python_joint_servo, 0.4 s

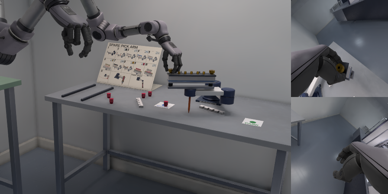R joints 13 17 128 15 -102 11, 480 -320 408, 1 1 -100, 100 -1 1, 32, tips 15 23 124, 23 71 125, 5 71 125, -11 40 66, -27 37 59. L joints 1 30 102 36 -65 -8, 488 400 235, -1 0 -100, -97 24 1, 31, tips 15 -25 124, 23 -70 125, 5 -71 125, -12 -42 58, -28 -39 53. Torso joints 634. Base. Camera 1105 -1107 564, -43 86 -28, 89 45 3
right.servo_j([0.233, 0.288, 2.226, 0.269, -1.785, 0.187])
right.gripper.move(0.032)
right.move_thumb(0.015, 0.023, 0.124)
right.move_index(0.023, 0.071, 0.125)
right.move_middle(0.005, 0.071, 0.125)
right.move_ring(-0.011, 0.040, 0.066)
right.move_little(-0.027, 0.037, 0.059)
left.servo_j([0.022, 0.526, 1.781, 0.632, -1.142, -0.144])
left.gripper.move(0.031)
left.move_thumb(0.015, -0.025, 0.124)
left.move_index(0.023, -0.070, 0.125)
left.move_middle(0.005, -0.071, 0.125)
left.move_ring(-0.012, -0.042, 0.058)
left.move_little(-0.028, -0.039, 0.053)
torso.move(0.634)
base.move(0.000, 0.000, 0.000)

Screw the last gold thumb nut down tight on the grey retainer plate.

right.servo_j([0.234, 0.286, 2.225, 0.267, -1.785, 0.185])
right.move_index(0.023, 0.070, 0.125)
right.move_ring(-0.012, 0.040, 0.065)
right.move_little(-0.027, 0.038, 0.059)
left.servo_j([0.061, 0.239, 1.753, -0.118, -1.275, 0.615])
left.gripper.move(0.032)
left.move_thumb(0.015, -0.024, 0.124)
left.move_index(0.022, -0.069, 0.125)
left.move_ring(-0.012, -0.041, 0.065)
left.move_little(-0.027, -0.037, 0.058)
